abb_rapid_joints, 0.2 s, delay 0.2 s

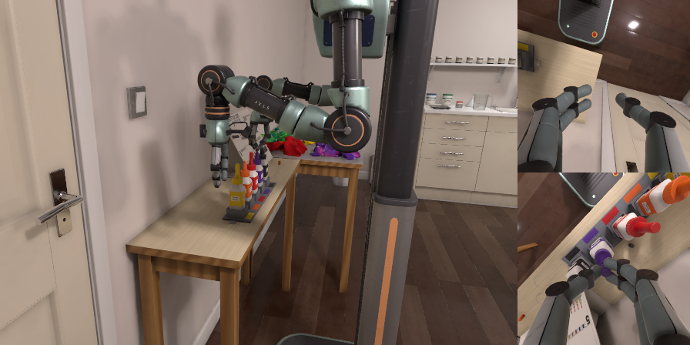R joints -12 24 113 28 -96 -40, 366 -309 193, 5 8 -100, 64 76 10, 2, tips 0 -10 145, 12 8 147, -12 9 147. L joints -13 6 126 6 -112 -74, 328 253 234, 0 0 -100, -22 98 0, 34, tips 0 26 145, 12 -25 146, -12 -25 146. Torso joints 944. Base. Camera 23 1093 513, 22 -93 -28, -97 -24 2
T_ROB_R: MoveAbsJ [-11.8,24.0,113.4,28.0,-96.0,-40.0], vmax, fine, tool0;
T_ROB_R: g_MoveTo 2.0;
T_ROB_R: Set_thumb [0.0,-10.4,145.3];
T_ROB_R: Set_index [11.5,8.0,146.6];
T_ROB_R: Set_middle [-11.5,9.2,146.9];
T_ROB_L: MoveAbsJ [-13.4,5.8,125.8,6.1,-112.4,-73.7], vmax, fine, tool0;
T_ROB_L: g_MoveTo 33.7;
T_ROB_L: Set_thumb [0.0,25.8,145.4];
T_ROB_L: Set_index [11.5,-24.9,146.4];
T_ROB_L: Set_middle [-11.5,-25.2,146.4];
Set_torso [944.5];
Set_base [0.0,0.0,0.0];

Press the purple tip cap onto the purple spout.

T_ROB_R: MoveAbsJ [-11.9,23.2,112.2,27.1,-94.9,-40.8], vmax, fine, tool0;
T_ROB_R: g_MoveTo 0.0;
T_ROB_R: Set_thumb [0.0,-3.8,142.4];
T_ROB_R: Set_index [11.5,3.4,144.9];
T_ROB_R: Set_middle [-11.5,3.3,144.7];
T_ROB_L: g_MoveTo 34.3;
T_ROB_L: Set_thumb [0.0,26.4,145.3];
T_ROB_L: Set_index [11.5,-25.0,146.3];
T_ROB_L: Set_middle [-11.5,-25.6,146.2];
Set_base [0.0,0.1,0.0];
